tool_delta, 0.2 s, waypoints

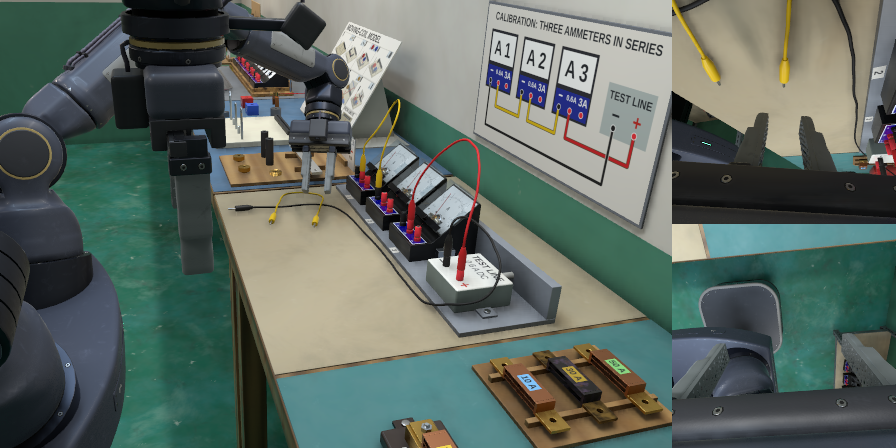R -105 196 442, 0 100 0, 28 0 -96, 110. L -23 405 1085, -5 78 -62, 99 -4 -13, 30. Base. Camera 479, 1 40 91, 100 -3 0

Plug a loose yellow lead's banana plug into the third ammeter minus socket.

R500500500 L508499510500494494500 B500500500
